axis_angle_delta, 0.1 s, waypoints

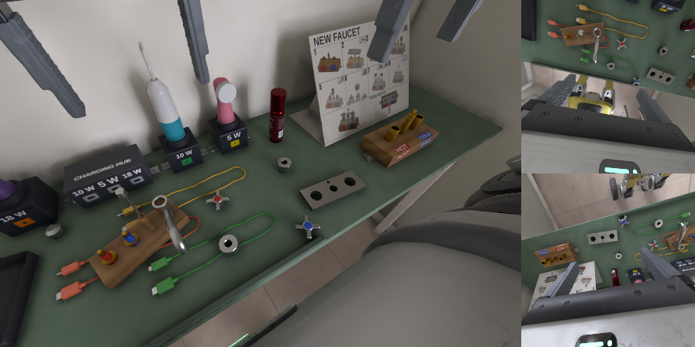R 246 -322 380, 0 0 -100, 2 100 0, 110. L 340 -40 358, 0 0 -100, 0 -100 0, 110. Base. Head -30 50. Camera 106 -39 463, 55 -32 -77, -51 -86 0

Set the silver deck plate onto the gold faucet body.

right position: 0.2 -1.9 -1.0; rotation: 0.11 -0.12 -0.99 8.5
left position: 0.0 0.0 0.0
base: 0.0 0.0 0.1
head: -0.4 -0.4
